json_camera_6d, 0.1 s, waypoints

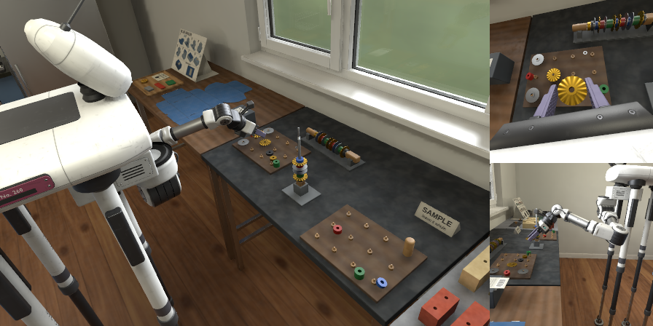R 54 -128 1444, 61 23 76, 67 37 -64, 52. Base. Camera 902, -13 -80 -58
{"arm": {"position": [0.054, -0.128, 1.444], "rotation": [0.432, -0.899, -0.069, 0.669, 0.370, -0.645], "gripper": 0.052}, "base": [0.000, 0.000, 0.000]}

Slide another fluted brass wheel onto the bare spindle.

{"arm": {"position": [0.075, -0.146, 1.344], "rotation": [0.436, -0.897, -0.072, 0.662, 0.374, -0.649], "gripper": 0.048}, "base": [0.000, 0.000, 0.000]}
